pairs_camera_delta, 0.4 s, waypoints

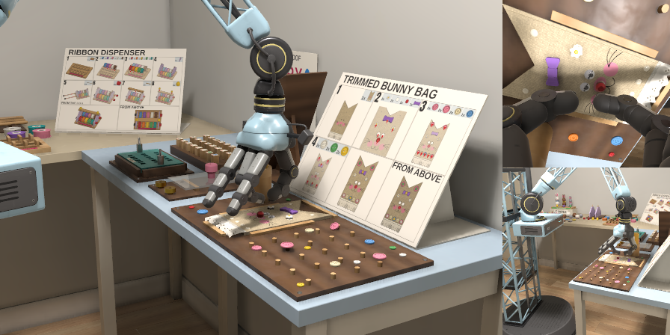R 29 65 1281, -3 98 20, -70 12 -71, 16, tips 0 -21 158, 30 121 161, 0 18 160, -30 124 157. Base. Camera 426, 0 -97 -26

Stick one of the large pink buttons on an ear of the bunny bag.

position x=+26 y=+35 z=-144 rotation rx=+2.5 ry=-7.2 rz=-3.3 grip=+1 thumb thumb_x=+0 thumb_y=+0 thumb_z=-1 index index_x=+0 index_y=+4 index_z=-4 middle middle_x=+0 middle_y=+0 middle_z=+0 ring ring_x=+0 ring_y=+0 ring_z=+0 | base forward=+0 left=+0 turn_left=+0.0
